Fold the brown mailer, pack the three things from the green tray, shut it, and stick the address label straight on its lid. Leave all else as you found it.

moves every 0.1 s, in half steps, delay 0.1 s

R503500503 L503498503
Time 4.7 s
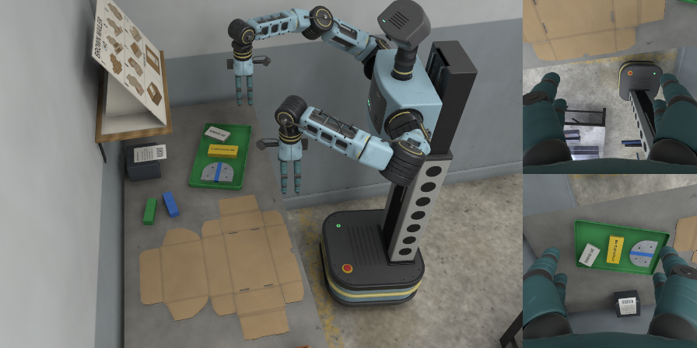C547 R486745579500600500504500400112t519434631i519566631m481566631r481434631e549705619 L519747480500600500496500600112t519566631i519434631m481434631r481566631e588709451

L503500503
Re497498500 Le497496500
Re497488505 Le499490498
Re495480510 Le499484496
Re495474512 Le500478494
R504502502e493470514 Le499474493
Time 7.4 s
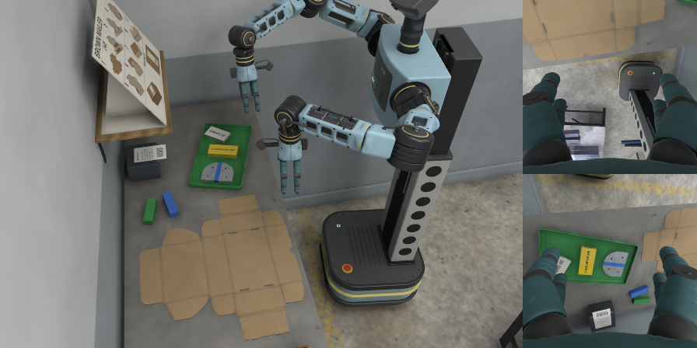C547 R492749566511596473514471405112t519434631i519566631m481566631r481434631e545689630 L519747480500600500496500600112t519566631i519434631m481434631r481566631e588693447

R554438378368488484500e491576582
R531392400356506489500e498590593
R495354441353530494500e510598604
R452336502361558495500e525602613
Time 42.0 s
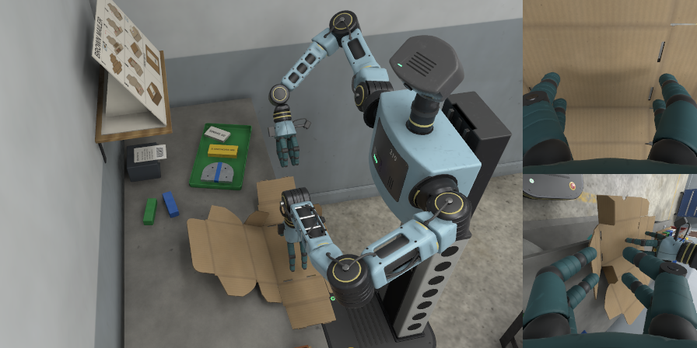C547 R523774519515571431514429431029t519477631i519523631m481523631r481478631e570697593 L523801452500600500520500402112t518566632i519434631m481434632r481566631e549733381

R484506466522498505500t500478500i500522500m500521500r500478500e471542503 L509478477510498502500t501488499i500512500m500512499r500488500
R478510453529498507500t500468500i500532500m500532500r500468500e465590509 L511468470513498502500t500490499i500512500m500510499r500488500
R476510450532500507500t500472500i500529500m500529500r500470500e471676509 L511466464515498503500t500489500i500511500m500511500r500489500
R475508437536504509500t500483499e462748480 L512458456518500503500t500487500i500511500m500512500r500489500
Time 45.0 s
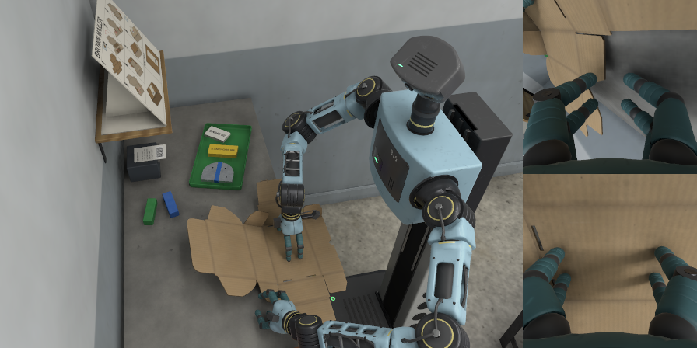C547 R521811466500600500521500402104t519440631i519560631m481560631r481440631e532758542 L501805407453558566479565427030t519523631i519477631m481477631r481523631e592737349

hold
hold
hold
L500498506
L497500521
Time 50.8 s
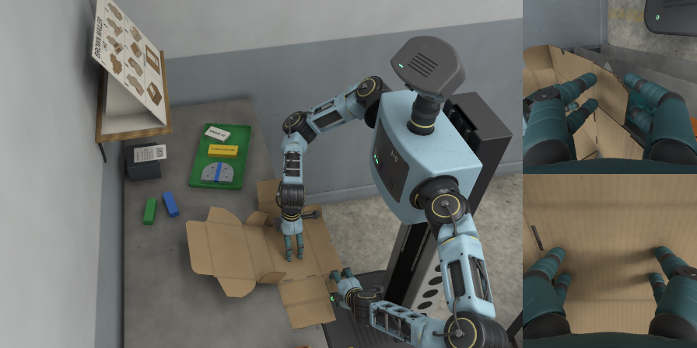C547 R521811466500600500521500402104t519440631i519560631m481560631r481440631e532758542 L556814428484566573514575435031t519524631i519477631m481477631r481523631e604728345

L502454499
L500442506
L497438515
L495440528
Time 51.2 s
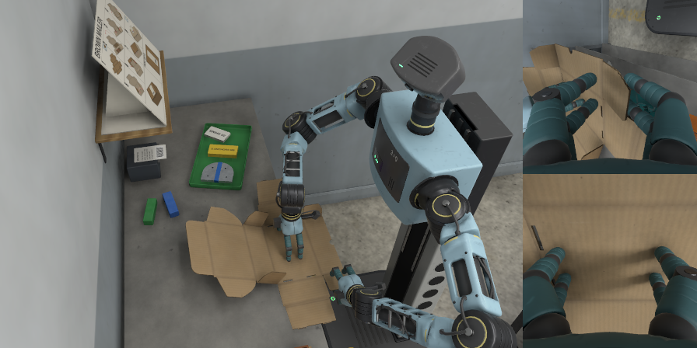C547 R521811466500600500521500402104t519440631i519560631m481560631r481440631e532758542 L556806428484567573514575435031t519524631i519477631m481477631r481524631e609724345

L493446538
Rr500502500 L492454549t500499500
L488464557
L488476563
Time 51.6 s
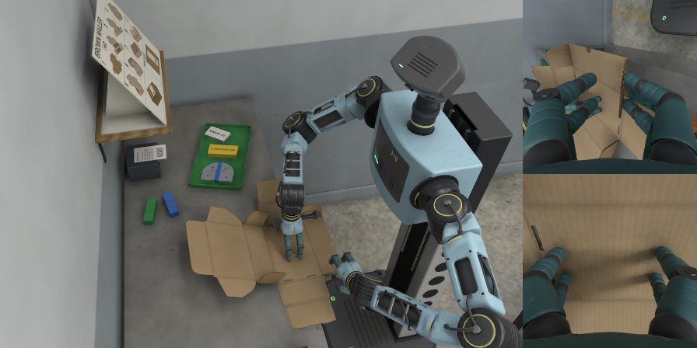C547 R521811466500600500521500402104t519440631i519560631m481560631r481440631e532758542 L555799433484567573514574435031t519524631i519477631m481477631r481524631e609724345

Rt500501500 L486488564r500498500
L486500564500500500500
L487512561t500498500e424524515
L488522557
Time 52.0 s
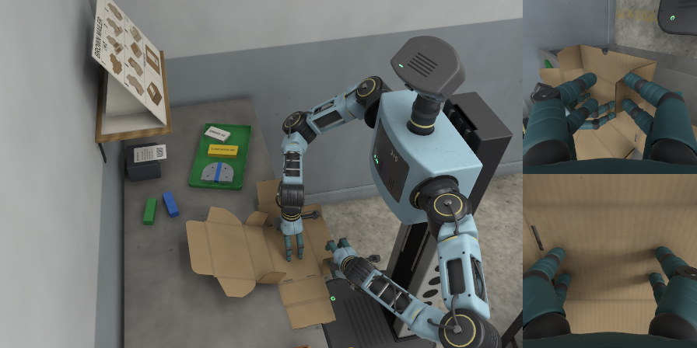C547 R521811466500600500521500402104t519440631i519560631m481560631r481440631e532758542 L553796444484567573514574435031t519524631i519477631m481477631r481523631e596728346

L490530550r500501500
L494536542r500501500
L496536532t500501500
L497534524
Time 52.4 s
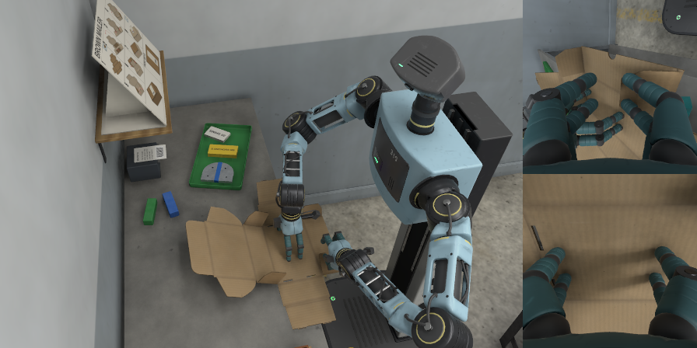C547 R521811466500600500521500402104t519440631i519560631m481560631r481440631e532758542 L551800452484567573514574435029t519522631i519477631m481477631r481523631e588732349

L499528514
Rr500502501 L499520508
L502494496
L505464478
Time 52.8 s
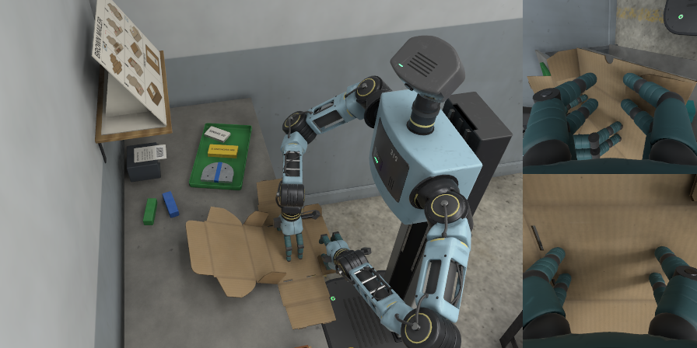C547 R521811466500600500521500402104t519440631i519560631m481560631r481440631e532758542 L551805455484567573514575435030t519523631i519477631m481477631r481522631e585736351

L511444454
L515442432r500502500
L517454412
L510468394
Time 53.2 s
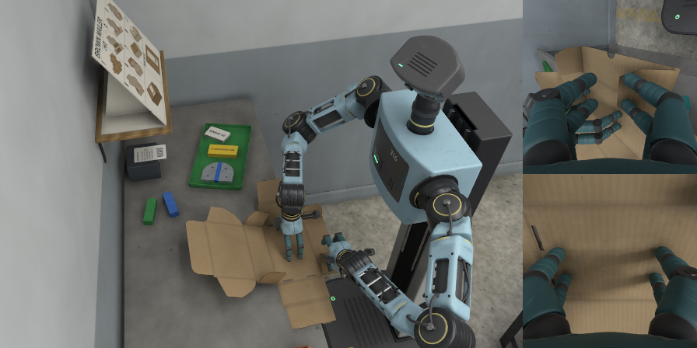C547 R521811466500600500521500402104t519440631i519560631m481560631r481440631e532758542 L552798446484567572514574434030t519523631i519477631m481477631r481523631e597727346

L509484387
L511498383500502500500r500499500
L512512385499502498500
L506524384496500498500
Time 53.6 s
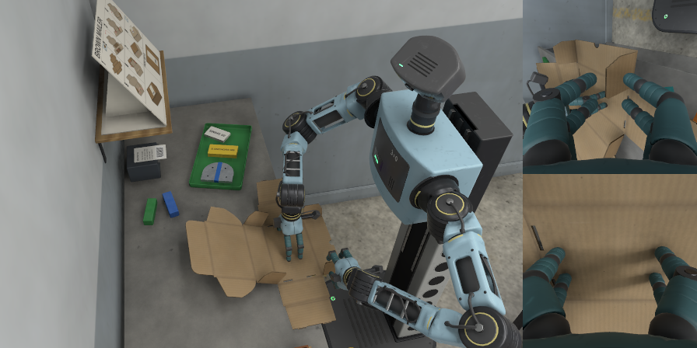C547 R521811466500600500521500402104t519440631i519560631m481560631r481440631e532758542 L554795428484567572514574434030t519523631i519477631m481477631r481523631e615721345

L499534385496500498500
L492540386494500500500
L490546398494500500500
L489552417494500500500
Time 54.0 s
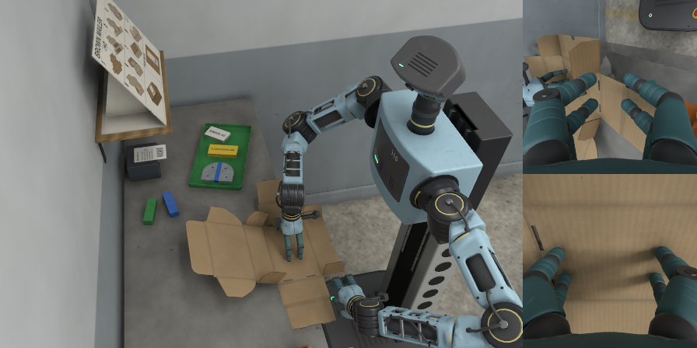C547 R521811466500600500521500402104t519440631i519560631m481560631r481440631e532758542 L553801409485569571514573433030t519523631i519477631m481477631r481523631e619719345

L492558444
L495562470
L496558495497500500500
L497544515
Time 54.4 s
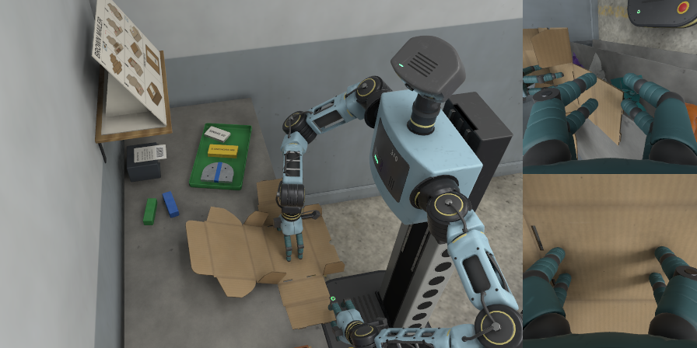C547 R521811466500600500521500402104t519440631i519560631m481560631r481440631e532758542 L552809400485570570515572432030t519523631i519477631m481477631r481523631e616721345

L493528529
L493514541
Rm500499501 L493506538
hold
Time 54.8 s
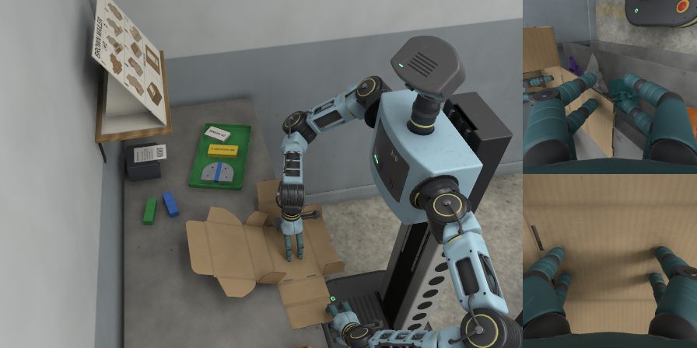C547 R521811466500600500521500402104t519440631i519560631m481560631r481440631e532758542 L551815404485570570514571431030t519523631i519477631m481477631r481523631e609724345

Rt500501501
hold
Rm500499500
hold
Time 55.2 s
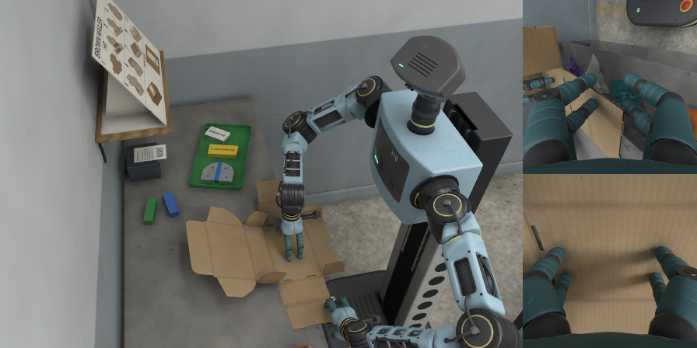C547 R521811466500600500521500402104t519440631i519560631m481560631r481440631e532758542 L550816406485570569515571431030t519523631i519477631m481477631r481523631e609724345

Rr500502500 L500496503
L501478502
L500458500
R503508503 L500440500
L497430503
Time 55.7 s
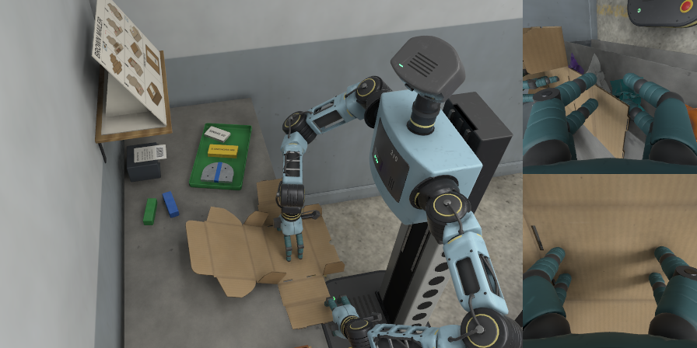C547 R521811466500600500521500402104t519440631i519560631m481560631r481440631e532758542 L550810406485570569515571431030t519523631i519477631m481477631r481523631e612722345

L488422510
Rr500502501 L479412518
Rt501501500 L468406530
L460404542
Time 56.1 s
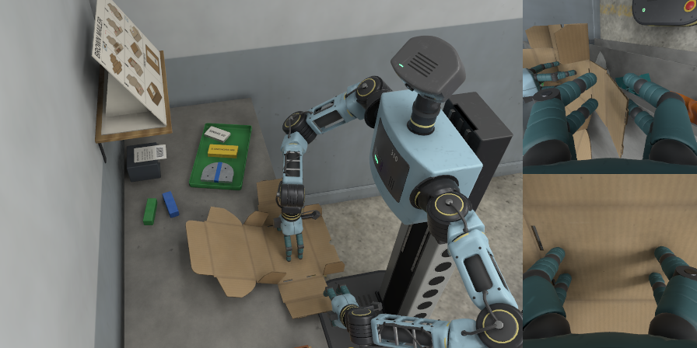C547 R521811466500600500521500402104t519440631i519560631m481560631r481440631e532758542 L547797408485571569515571431030t519523631i519477631m481477631r481524631e617719345

L453408559
Rt500501500 L448414571
L445424584e427498494
L446436594e409496499
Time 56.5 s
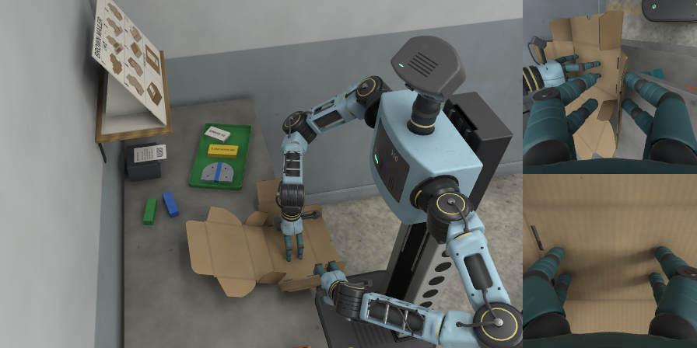C547 R521811466500600500521500402104t519440631i519560631m481560631r481440631e532758542 L540784416485571569515570431031t519524631i519477631m481477631r481524631e613719345

L452454601e398488503
Ri500501500 L462470606e397494512
Rt500502500i500501500 L472484600e401492516
Ri500501500r500501501 L480494588e416496519
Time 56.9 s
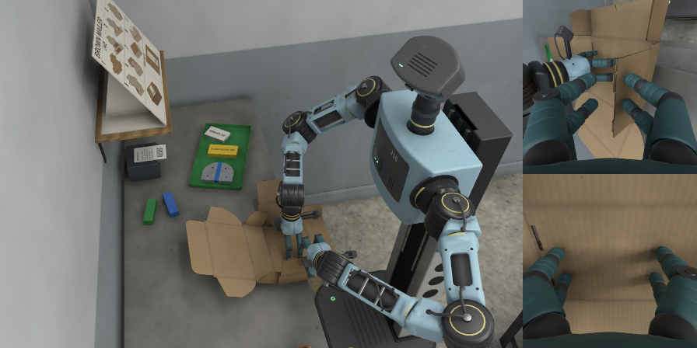C547 R521811466500600500521500402104t519440631i519560631m481560631r481440631e532758542 L533776433486571569515570431031t519524631i519477631m481477631r481524631e598718345

Ri500500501m500499500 L488500566
Ri500500501 L494502536t500499500
Ri500499500r500501500 L507500481r500498500
Rt500500501i500500499 L520498428r500499500
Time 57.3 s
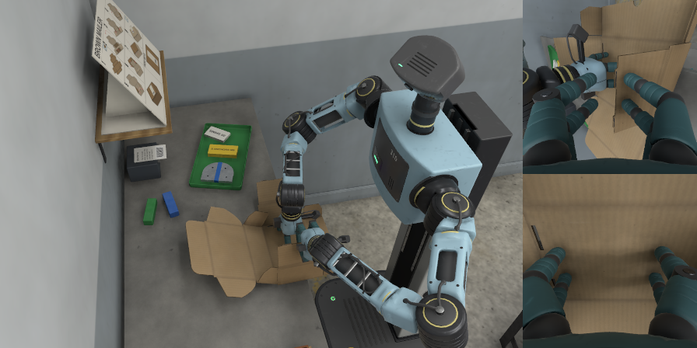C547 R521811466500600500521500402103t519441631i519560632m481560631r481440632e532758542 L530776442485571569515571431030t519523631i519477631m481477631r481523631e586718348

L534508389t499499500
L546524379r500501500
L554546385t500501500
L558560398
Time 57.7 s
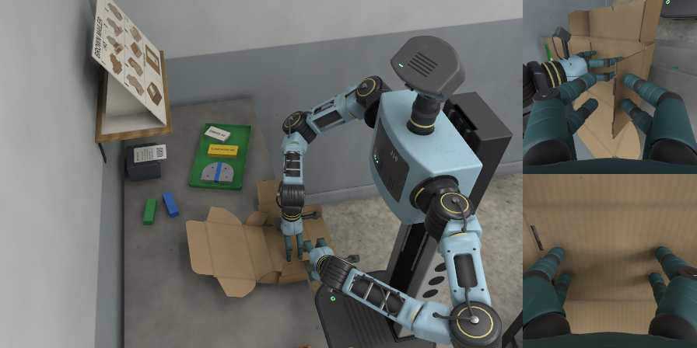C547 R521811466500600500521500402104t519440631i519560631m481560631r481440631e532758542 L536778425485570570515571431029t518522631i519477631m481477631r481523631e601719344

L552564419
L543554437
Ri500500501 L531512447
R498508504t499501500m500500501 L519466452
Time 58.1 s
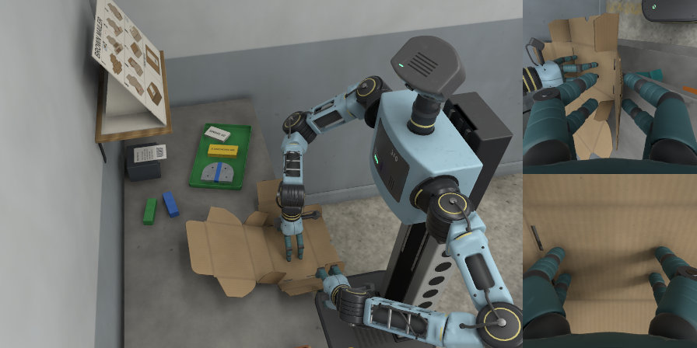C547 R521811466500600500521500402104t519440631i519560631m481560631r481440631e532758542 L544788411485570570515571432031t519524631i519477631m481477631r481523631e617719345

R484508500 L508434469493500498500
R468508496500502500500 L496426493489502496500
R452508493 L480444523469502492500
R445508491m500499500 L464470541453502488500
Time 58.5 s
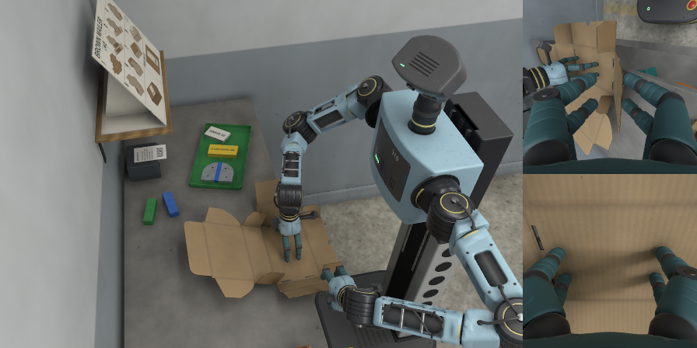C547 R519811465500600500521500402104t518440631i519561631m481561631r481440631e532758541 L545778407486573567515568429031t519524631i519477631m481477631r481523631e622718346

R443508491500502500500 L455494555437502485500
R441508493 L450506561431500488500e324490503
R443508491e494492487 L448514565429500487500e299478527
R447508493e489490478 L451520568433500489500
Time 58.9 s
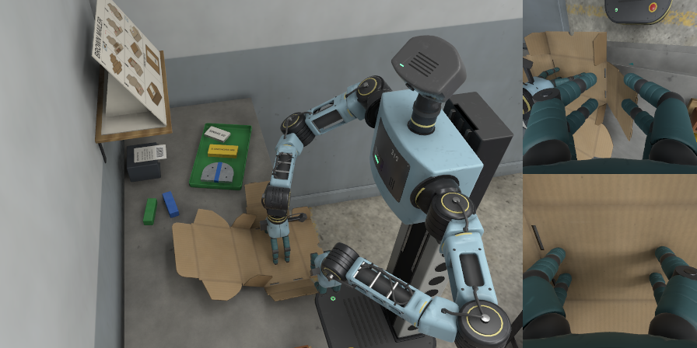C547 R509811463500600500520500402104t518440631i519561631m481561631r481440631e530756537 L537778416495594534518534408031t519524631i519477631m481477631r481523631e594717345

R462508496t501500500i500499500 L457534573447500493500
L466546577465500496500
L478556569
Rm500498500r500500501 L487560556
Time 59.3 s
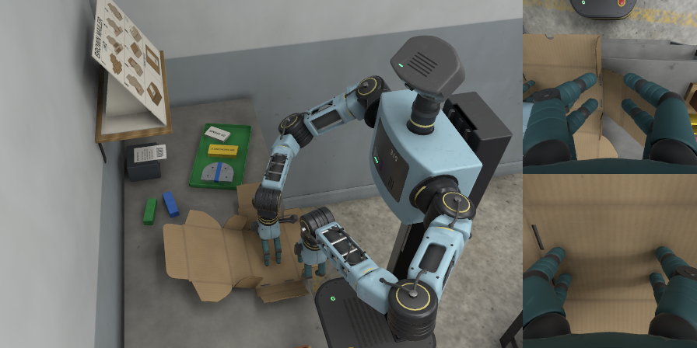C547 R504811462500600500520500402104t519440631i519561631m481561631r481440631e528755535 L531784426498599510519510402031t519524631i519477631m481477631r481523631e572715354

L493560535
Rt499500500i500498500 L498560520
L501558510
Rt499499500 L501552504e491518511
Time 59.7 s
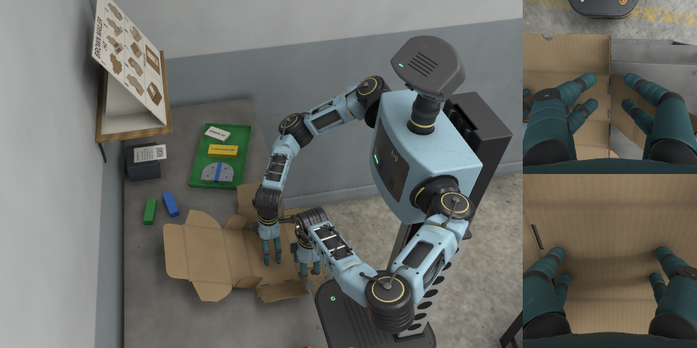C547 R504811462500600500520500402104t519440631i519560631m481560631r481440632e528755535 L530793432498600509519509402031t519524631i519477631m481477631r481523631e563719360

Ri500499501r500501500 L501538502
Rm500499501
hold
R497508503500502500500
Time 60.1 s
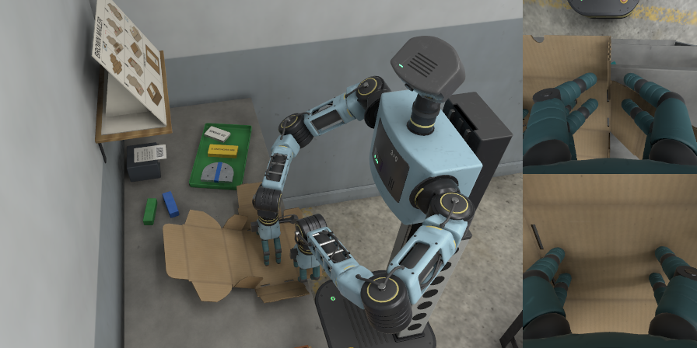C547 R504811462500600500520500402104t518440631i519560631m481560631r481440631e528755535 L530799432498600509519509402031t519524631i519477631m481477631r481523631e562721361

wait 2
Lt500495500i500505500m500505500r500495500
Ri500498501
Lt500495500i500505500m500505500r500495500
Rr500500499 Lt500495500i500505500m500505500r500495500
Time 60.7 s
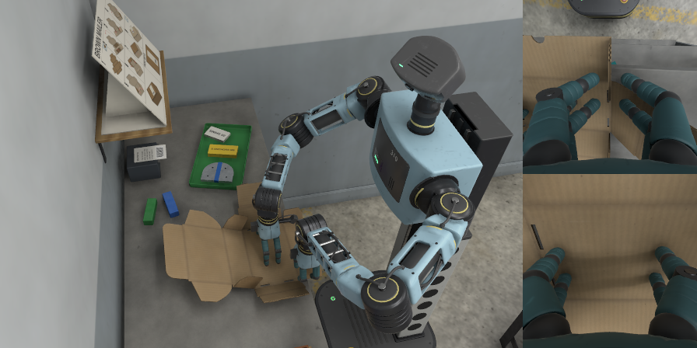C547 R504811462500600500520500402104t518440631i519560631m481560631r481440631e528755535 L530799432498600509519509402022t519519631i519481631m481481631r481519631e562721361

Lt500495500i500505500m500505500r500495500
Rt500501500 Lt500495500i500505500m500505500r500495500
Ri500498500 Lt500495500i500505500m500505500r500495500
Lt500495500i500505500m500505500r500495500
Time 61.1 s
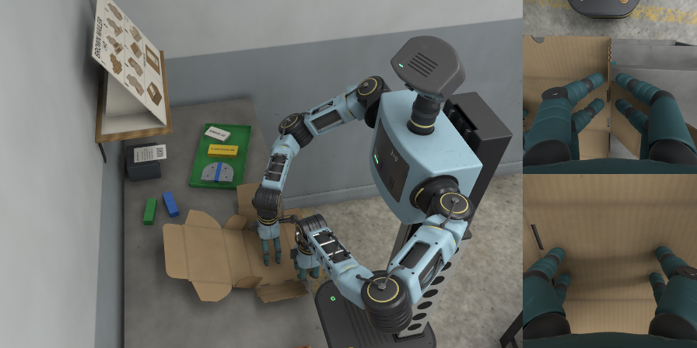C547 R504811462500600500520500402104t518440631i519560631m481560631r481440630e528755535 L530799432498600509519509402010t519513631i519487631m481487631r481514631e562721361

Rr500500501 Lt500495500i500505500m500505500r500495500
Lt500495500i500505500m500505500r500495500
Rm500498501 Lt500495500i500505500m500505500r500495500
Rr500501501 Lt500499500i500501500m500505500r500495500
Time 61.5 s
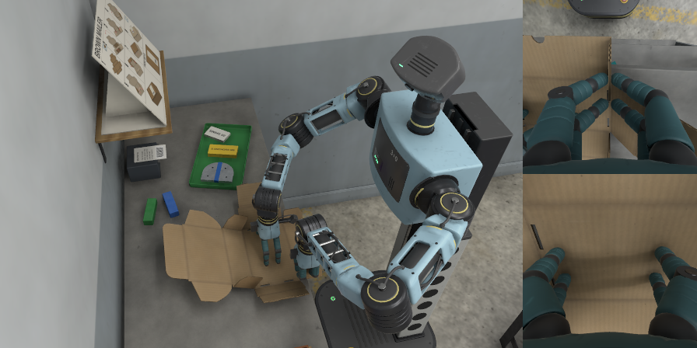C547 R504811462500600500520500402104t518440631i519560631m481560631r481440631e528755535 L530799432498600509519509402000t519508632i519491631m481492631r481508631e562721361

Lt500494497i500509496m500508496r500492496
Ri500498501 Lt500483490i500525484m500524485r500477485
Lt500474483i500537472m500535472r500465472
Rm500498500 Lt500474481i500539468m500537468r500464469
R500510503r500501500 L497498503t500474482m500536469r500464470
